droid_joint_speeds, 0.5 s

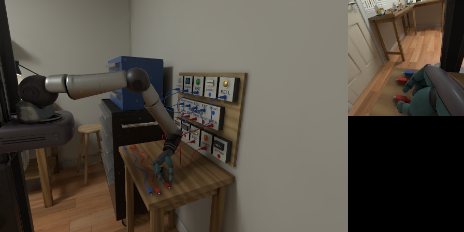R joints 15 82 19 65 124 -91 43, 491 -197 27, -1 -72 -69, -100 1 0, 10, tips 15 29 124, 15 64 126, 6 44 75, -10 40 66, -22 39 59. Torso joints 729. Base. Camera 200 -785 456, 46 86 -23, 89 -46 4

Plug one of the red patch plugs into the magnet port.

[0.00, 0.04, -0.01, -0.03, -0.01, 0.01, 0.00, 0.90, 0.000, 0.000, 0.000, 0.000, 0.000, 0.000, 0.000, 0.000, 0.000, 0.000, 0.000, 0.000, 0.000, 0.000, 0.000, 0.000, 0.000, 0.000, 0.000]
